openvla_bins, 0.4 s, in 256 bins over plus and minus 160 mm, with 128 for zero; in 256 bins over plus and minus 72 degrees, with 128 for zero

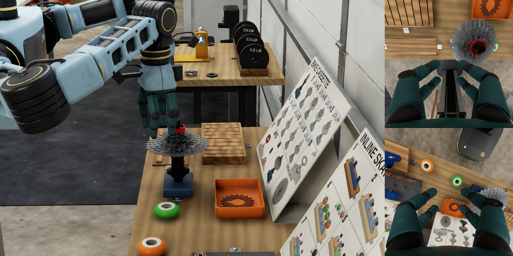R -69 -5 1308, 2 94 35, -32 -33 89, 42, tips 19 -29 131, 19 29 131, -19 29 131, -19 -29 131. L -72 -97 1551, 3 94 34, -1 34 -94, 32, tips 19 25 131, 19 -24 131, -19 -24 131, -19 24 131. Base. Camera 682, -2 -94 -35

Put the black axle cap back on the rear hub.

128 128 128 128 128 128 96 128 128 128 128 128 128 128 128 128 128 128 128 120 111 161 128 128 128 73 128 128 128 128 128 128 128 128 128 128 128 128 128 128 128
